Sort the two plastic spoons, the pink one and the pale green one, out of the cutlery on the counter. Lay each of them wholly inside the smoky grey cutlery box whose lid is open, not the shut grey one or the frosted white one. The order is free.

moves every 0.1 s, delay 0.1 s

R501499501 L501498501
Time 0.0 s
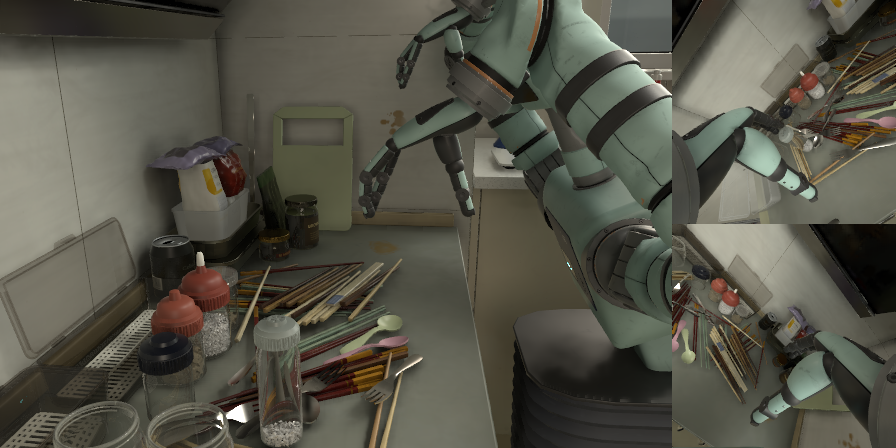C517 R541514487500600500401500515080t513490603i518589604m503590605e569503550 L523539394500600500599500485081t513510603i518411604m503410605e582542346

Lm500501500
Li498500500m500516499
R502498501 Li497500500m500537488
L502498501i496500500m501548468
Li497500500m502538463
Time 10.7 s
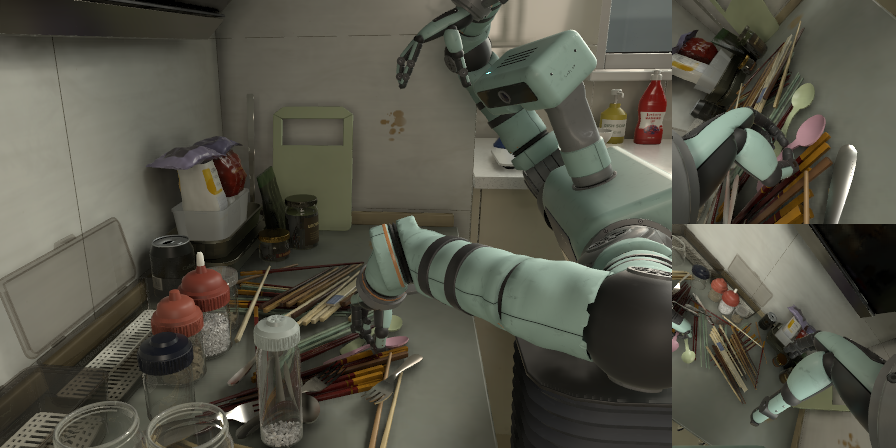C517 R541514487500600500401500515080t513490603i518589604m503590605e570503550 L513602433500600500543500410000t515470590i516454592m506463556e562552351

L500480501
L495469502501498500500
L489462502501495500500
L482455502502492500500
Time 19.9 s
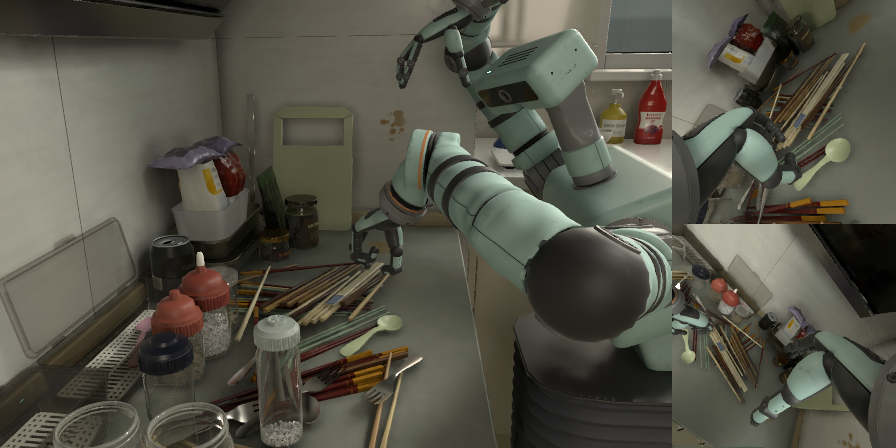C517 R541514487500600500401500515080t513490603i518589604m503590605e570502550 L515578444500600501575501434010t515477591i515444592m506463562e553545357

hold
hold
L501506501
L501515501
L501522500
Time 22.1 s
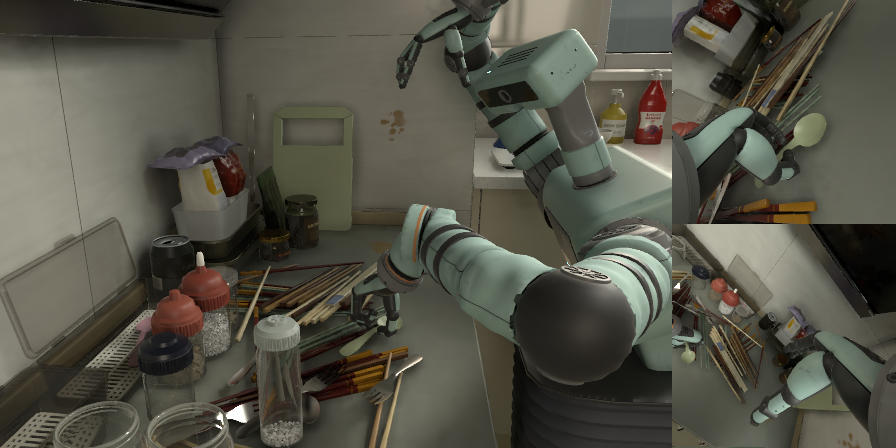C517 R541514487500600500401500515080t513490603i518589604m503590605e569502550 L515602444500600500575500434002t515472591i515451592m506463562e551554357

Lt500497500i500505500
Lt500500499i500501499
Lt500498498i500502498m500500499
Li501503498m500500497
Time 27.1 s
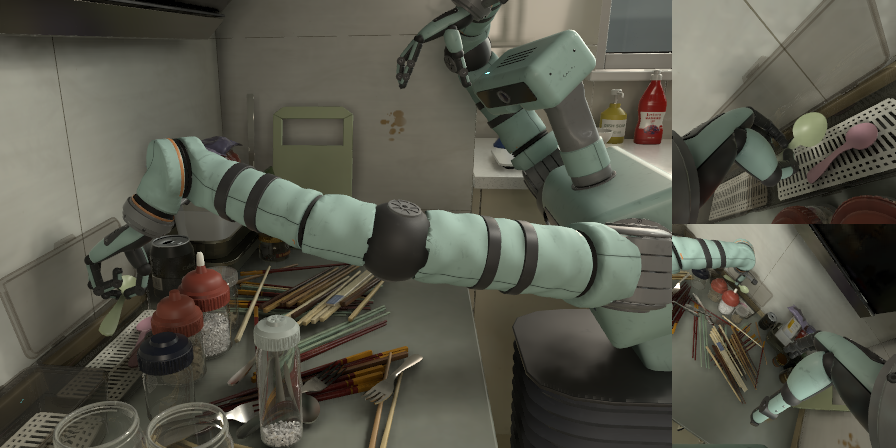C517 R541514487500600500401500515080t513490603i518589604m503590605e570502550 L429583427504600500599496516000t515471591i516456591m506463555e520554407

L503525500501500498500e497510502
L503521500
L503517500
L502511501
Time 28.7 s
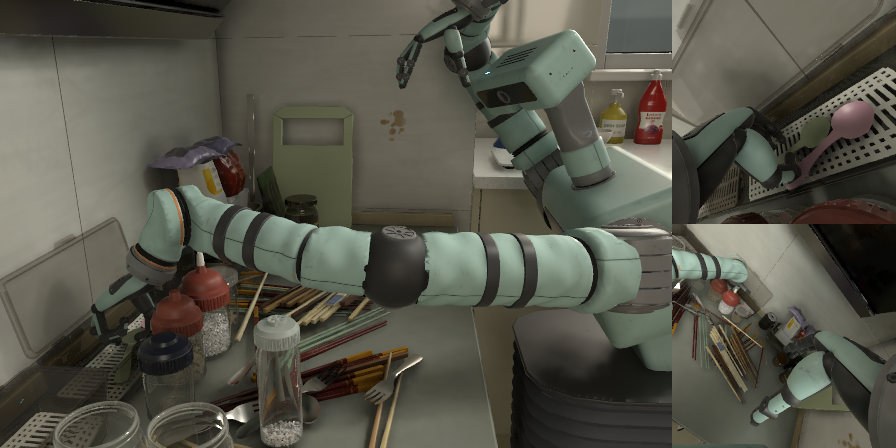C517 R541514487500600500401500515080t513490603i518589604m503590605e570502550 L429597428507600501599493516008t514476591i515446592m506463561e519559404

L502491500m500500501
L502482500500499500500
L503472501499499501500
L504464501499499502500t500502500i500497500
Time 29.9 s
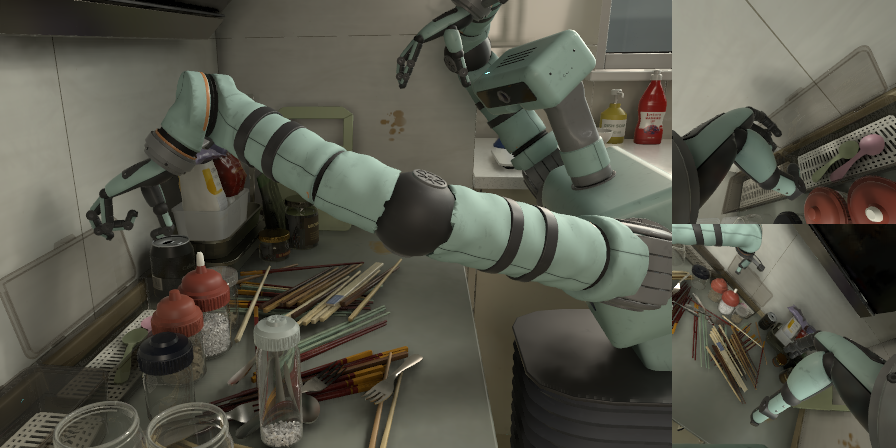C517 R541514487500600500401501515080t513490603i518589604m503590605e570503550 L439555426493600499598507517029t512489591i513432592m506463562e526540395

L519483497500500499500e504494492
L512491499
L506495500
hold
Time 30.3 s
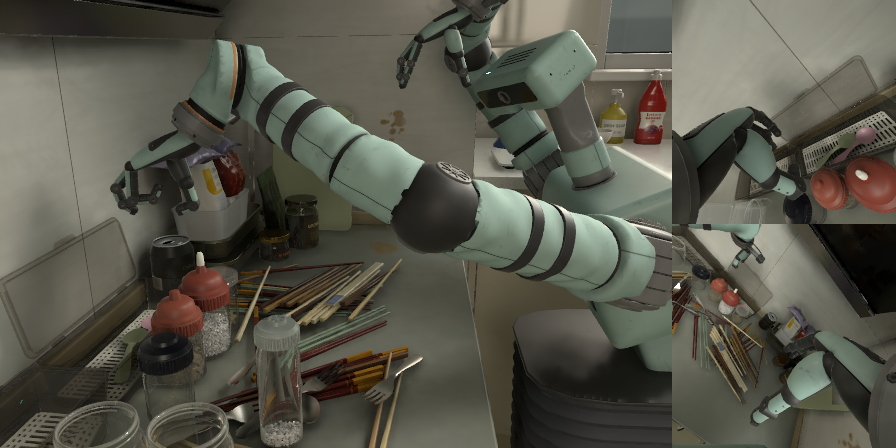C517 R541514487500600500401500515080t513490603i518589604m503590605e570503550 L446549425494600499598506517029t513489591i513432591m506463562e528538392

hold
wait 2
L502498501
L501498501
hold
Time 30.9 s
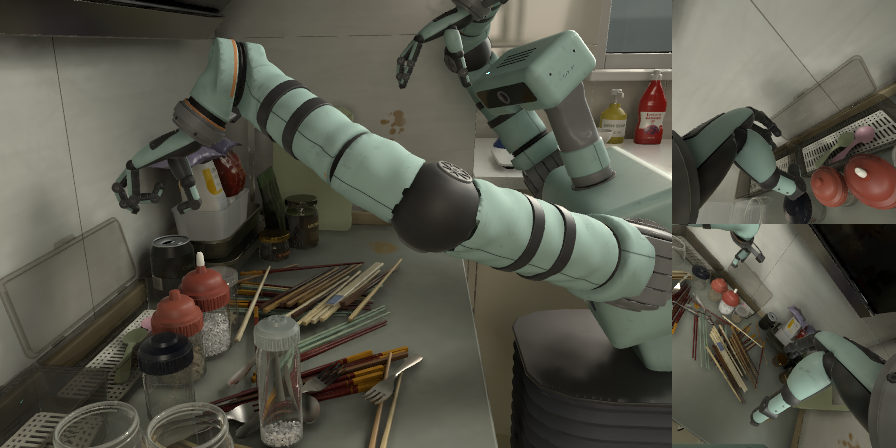C517 R541514487500600500401500515080t513490603i518589604m503590605e570502550 L446549425494600499598506517029t513489591i513432591m506463562e528538392

hold
L502498501
hold
hold
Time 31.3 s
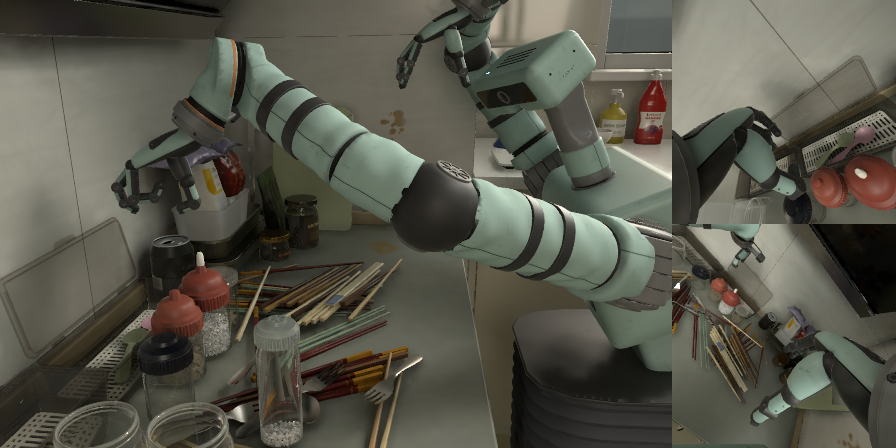C517 R541514487500600500401500515080t513490603i518589604m503590605e570502550 L446549425494600499598506517029t513489591i513432591m506463562e528538392

hold
hold
hold
hold
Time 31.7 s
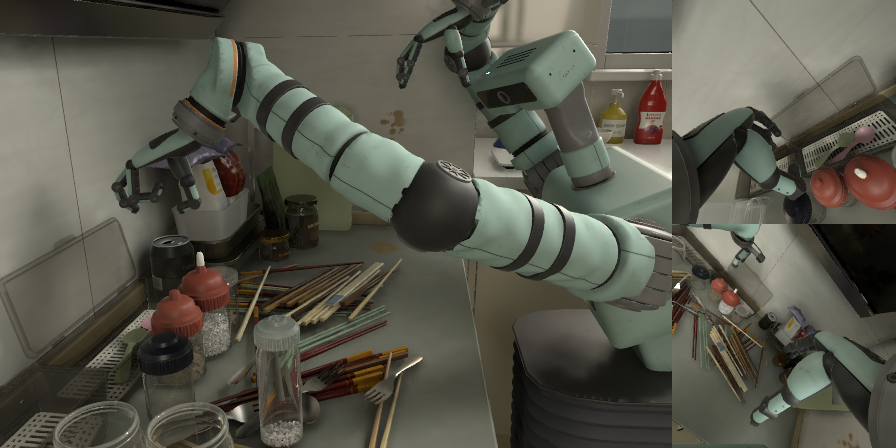C517 R541514487500600500401500515080t513490603i518589604m503590605e570502550 L446549425494600499598506517029t513489591i513432591m506463562e528538392

done
